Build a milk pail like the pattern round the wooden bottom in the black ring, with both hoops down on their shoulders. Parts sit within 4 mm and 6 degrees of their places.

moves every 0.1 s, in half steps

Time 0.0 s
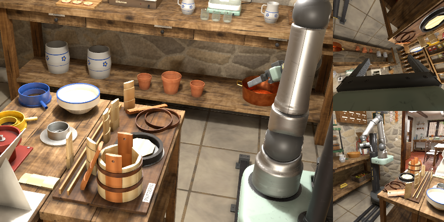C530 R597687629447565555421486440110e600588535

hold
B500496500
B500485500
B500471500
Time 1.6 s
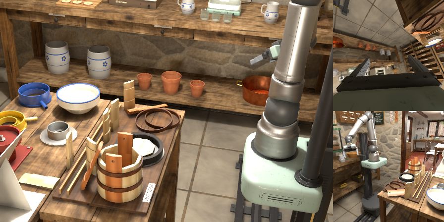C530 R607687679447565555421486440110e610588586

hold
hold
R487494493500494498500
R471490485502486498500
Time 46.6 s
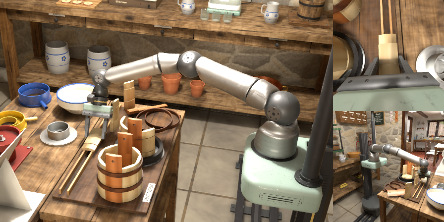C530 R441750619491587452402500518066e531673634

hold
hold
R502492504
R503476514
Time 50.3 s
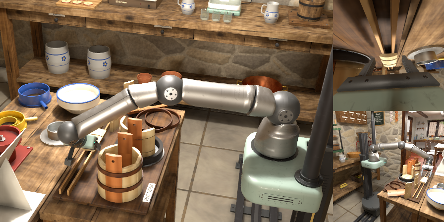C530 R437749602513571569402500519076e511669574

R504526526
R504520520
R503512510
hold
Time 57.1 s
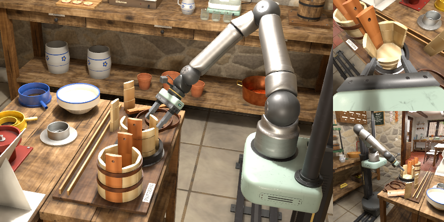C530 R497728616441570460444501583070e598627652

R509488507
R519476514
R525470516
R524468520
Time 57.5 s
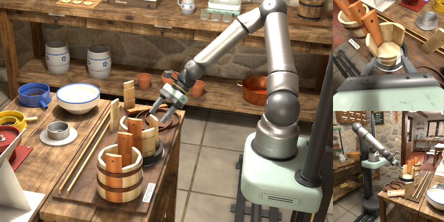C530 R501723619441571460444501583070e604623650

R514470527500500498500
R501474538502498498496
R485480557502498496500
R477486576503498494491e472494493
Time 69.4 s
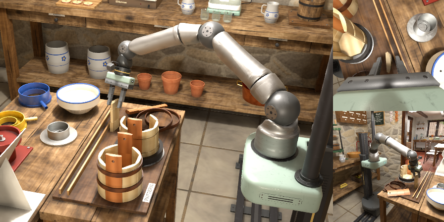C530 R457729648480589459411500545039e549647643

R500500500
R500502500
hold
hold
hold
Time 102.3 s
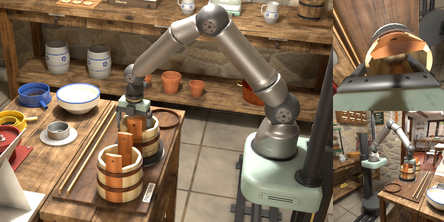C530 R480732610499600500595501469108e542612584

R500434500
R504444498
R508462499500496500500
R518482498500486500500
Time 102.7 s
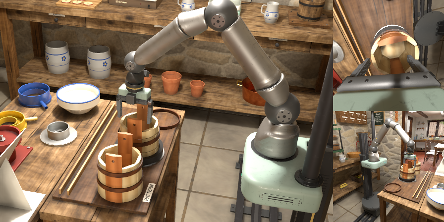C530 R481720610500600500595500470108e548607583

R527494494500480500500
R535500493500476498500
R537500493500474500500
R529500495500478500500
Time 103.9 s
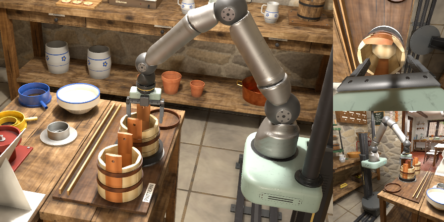C530 R490722608500600500600500495108e555603584

R502548500500498500500
R500554500500496500500
R500546500
R502536500
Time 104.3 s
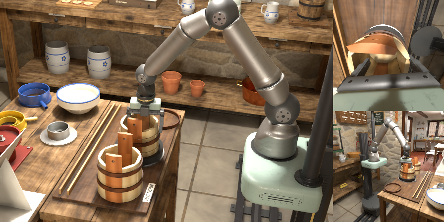C530 R491732608500600500600500497108e549607585

R500530500
R498526500
R500516502
R500504500
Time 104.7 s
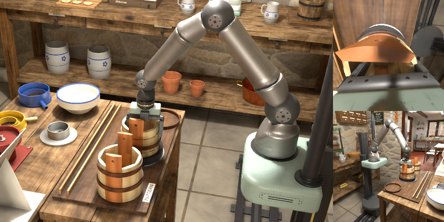C530 R491737608500600500600500497108e546610586

R502482500
R502460500
R502440500e536472499
R498428500
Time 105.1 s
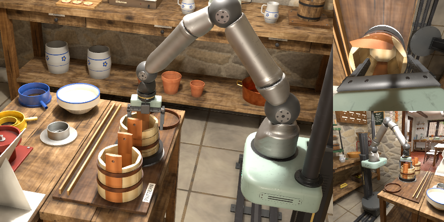C530 R491727608500600500600500497108e551606585

R496440502500504500500
R490462501500508500500
R480484504500516500500
R469496505500524500500
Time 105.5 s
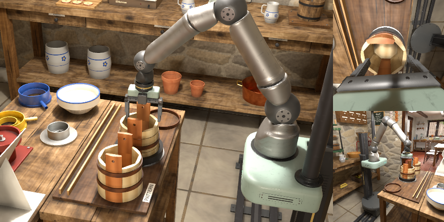C530 R488719608499600500599501487108e554603584

R463502507500530498500
R463502507500532500500
R471500505500524500500
R482498504500516500500
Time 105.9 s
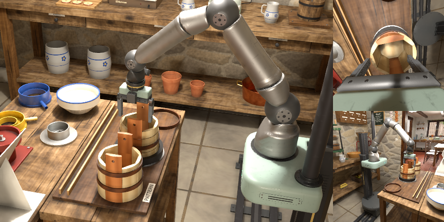C530 R481719610500600500595500467108e549607583

R490500503
hold
hold
R500520500
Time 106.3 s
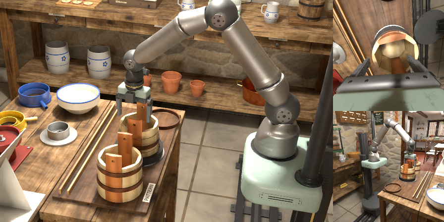C530 R480720610500600500594500466108e548608583

R500540500500502500500
R500558500
R500564500
R500556500
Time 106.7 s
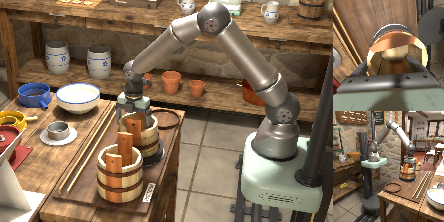C530 R479730610498600501593502465107e543612584

R506550499
R506562497
R500536498
R508518499
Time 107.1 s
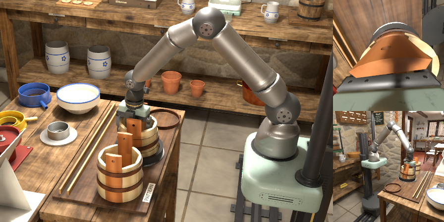C530 R479739610498600501594502465108e539615585

R506510501
R506490501
R500468498
R498442500
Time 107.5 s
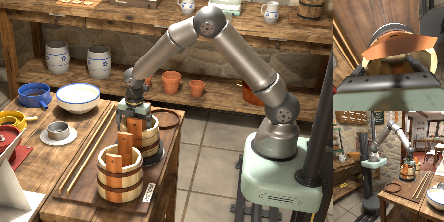C530 R480735610500600500594500465108e540615585

R500424500
R500428500
R502442500500498500500
R508466501500494500500
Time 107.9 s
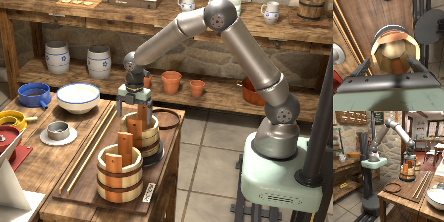C530 R480720610500600500594500466108e547608583

R516486497500486500500
R522496496500478500500
R529498495500472500500
R531500493500470500500
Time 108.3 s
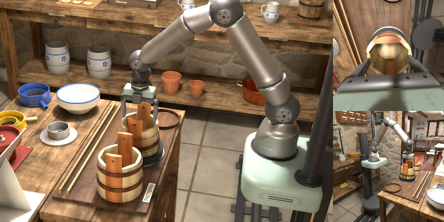C530 R486719609500600500599501483108e552605583

R531502493500472500500
R525500494500480500500
R514500497498486498500
R506500499
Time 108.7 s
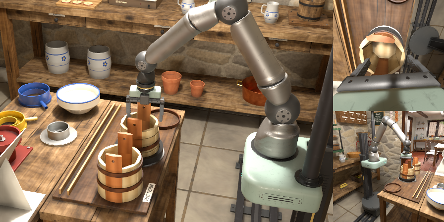C530 R490719608500600500600500498108e555603584

R502500500500498500500
hold
hold
R500516500
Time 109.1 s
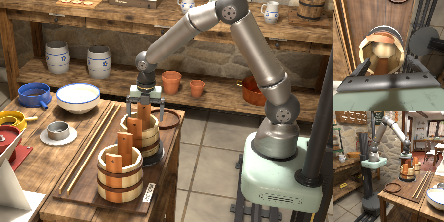C530 R490720608500600500600500498108e556602584

R500532500
R500550500
R502564500
R500562500
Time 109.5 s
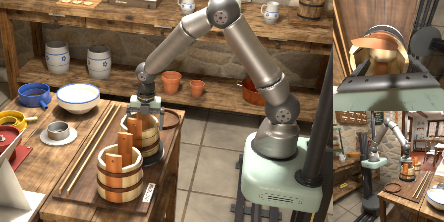C530 R491732608500600500600500498108e550607585

R498550500
R500540500
R500532500
R500526500
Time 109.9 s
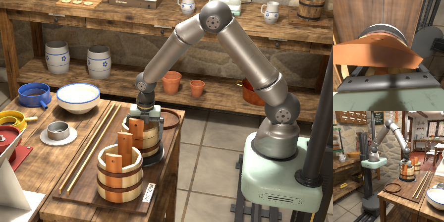C530 R491740608500600500600500498108e544611587

R500524500
R500518500
R500510500
R500494500
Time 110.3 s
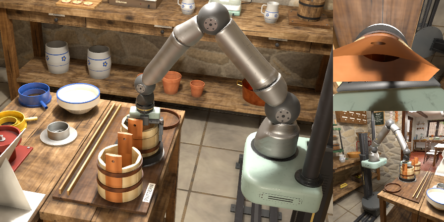C530 R491741608502600500600498498108e543612587

R500474500
R500440500
R500418500
R500418500
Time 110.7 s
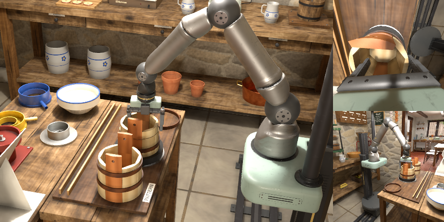C530 R491728608500600500600500498108e550606585

R498432500
R492458501500506500500
R486480503500514500500
R478494504500522500500
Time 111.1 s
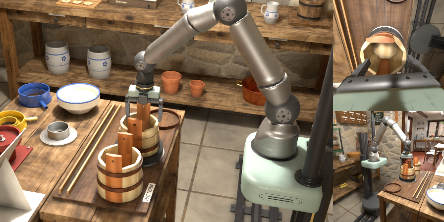C530 R488719608500600500600500490108e554603583

R469500507500528500500e480514502
R465502507500530498500e476518504
R467500507500530500500
R476500504500522500500
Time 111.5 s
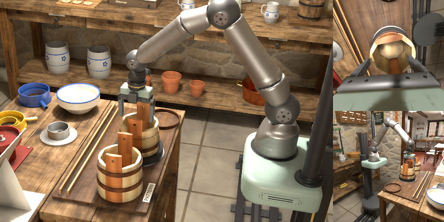C530 R482719610500600500595500469108e550606584

R484500503500514500500
R492502501
hold
hold
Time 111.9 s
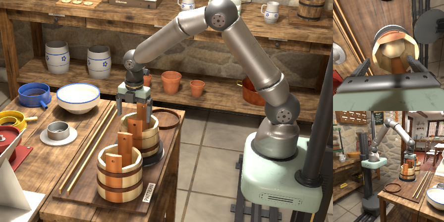C530 R480720610500600500594500465108e548608583

R500512500
R498530500
R498550500500496500500
R500562500500494500500
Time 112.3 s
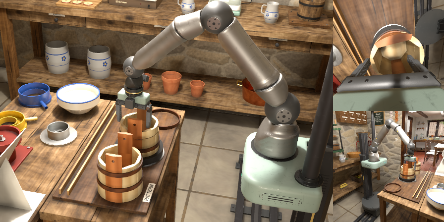C530 R480728610500600500594500466108e545610584

R500562500
R500554498
R502542498
R502532500
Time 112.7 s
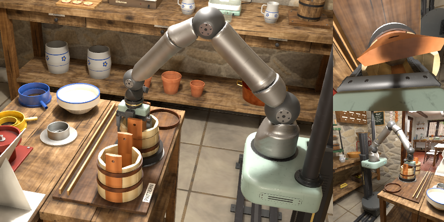C530 R480738610500600500594500467108e539616585

R500528500
R502526500
R508522501
R506512499
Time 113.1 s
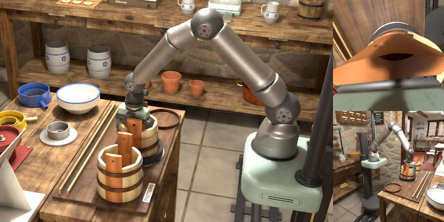C530 R479741610497600501594503467108e538617586

R506498499
R504480498
R502450500
R500424500
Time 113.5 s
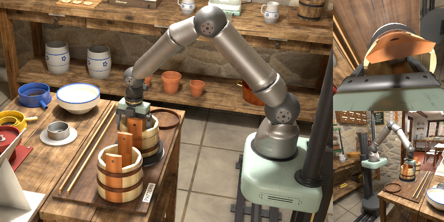C530 R480733610500600500594500467108e541614585

R500422500
R500432500
R506452499500496500500
R512472497500492500500
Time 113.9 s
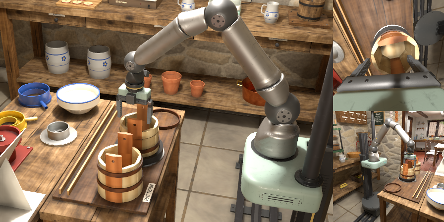C530 R481720610500600500595500469108e548608583

R520488496500484500500
R529498495500478500500
R535500493500474500500
R533500493500474500500
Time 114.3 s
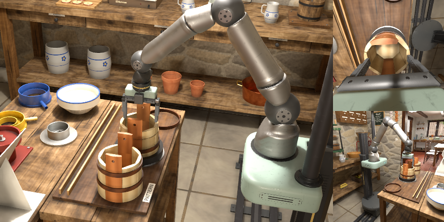C530 R487719608499600500599501486108e553604584

R524500496500480500500
R516500497500486498500
R508500497
R502500498500498500500
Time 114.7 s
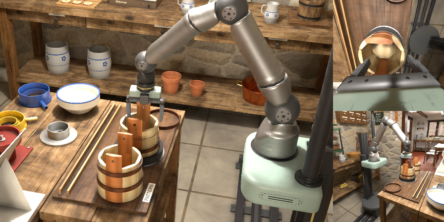C530 R490719608500600500600500495108e555603584

hold
hold
R502518500
R502540500
R502560500
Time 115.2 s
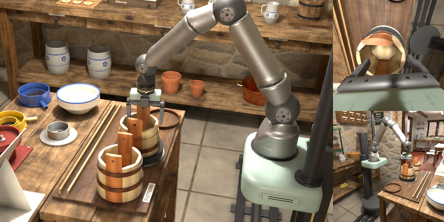C530 R490724608500600500600500495108e553604584

R502572500500498500500
R500570500
R500560502
R500544500
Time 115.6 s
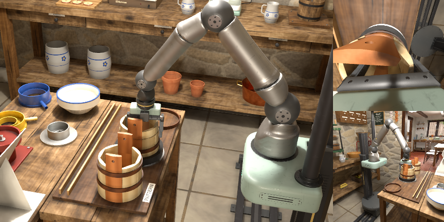C530 R491739608500600500600500496108e545611586

R500530500
R498516500
R498512500
R498498500
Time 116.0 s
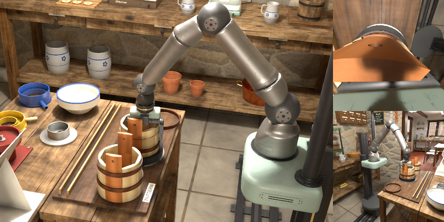C530 R491741608502600500600498496108e543612587

R500478498
R500446500
R500422500
R500420500
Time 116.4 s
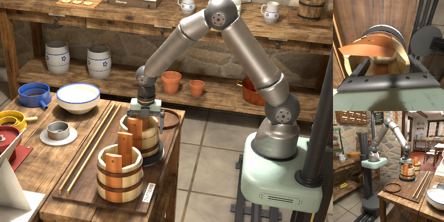C530 R491731608500600500600500496108e550607585

R498430500500502500500
R494454501500504500500
R488476503500510500500
R478492504500518500500
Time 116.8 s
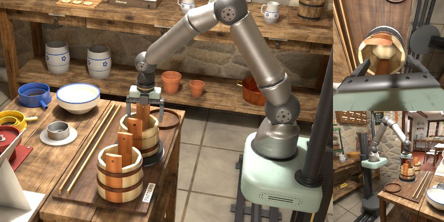C530 R490720608500600500600500492108e555603583

R467498505500524500500
R465502507500526500500
R465500507500526500500
R473500506500522500500
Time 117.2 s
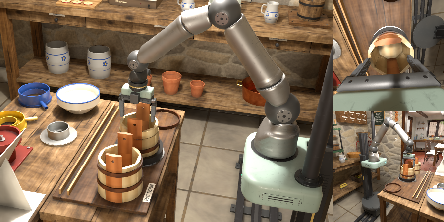C530 R482719609500600500596500473108e550606583

R482500504500514500500
R492500501500506500500
hold
hold
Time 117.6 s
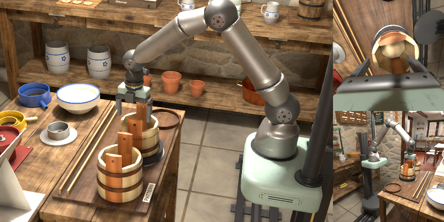C530 R480719610500600500594500466108e548608582

R500514500500498500500
R500530500500496500500
R498548498500492500500
R498560498500492500500
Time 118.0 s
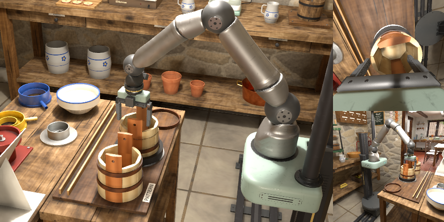C530 R480726610500600500595500470108e545610583

R498564500500496500500e472526516
R500558500
R502546500
R502534500
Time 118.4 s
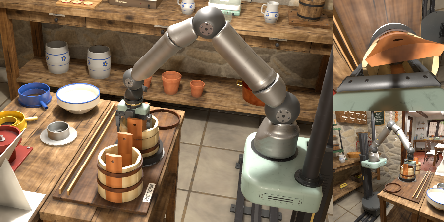C530 R480738610500600500596500471108e539616586

R502524500
R502520498
R504518498
R506514499
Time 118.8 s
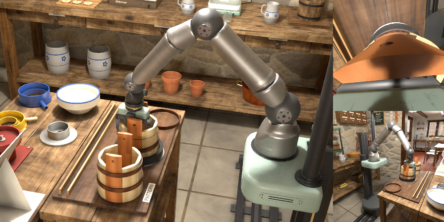C530 R479741610498600501596502472108e538617586

R504498498
R504478498
R502448498
R500424500
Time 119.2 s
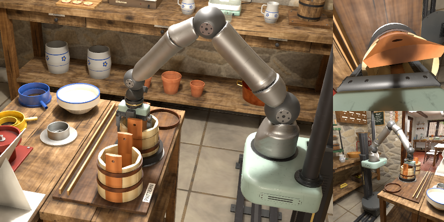C530 R480735610500600500596500471108e541614585

R500420500
R502430500500498500500
R510454497500494500500
R520476496500490500500
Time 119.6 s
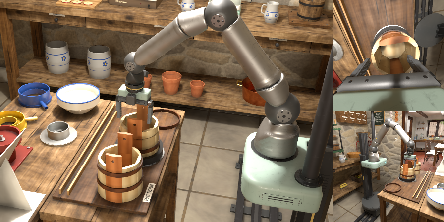C530 R481721609500600500596500473108e548607583

R533490493500482500500
R543498492500478500500
R537500491500482500500
R527500494500488498500
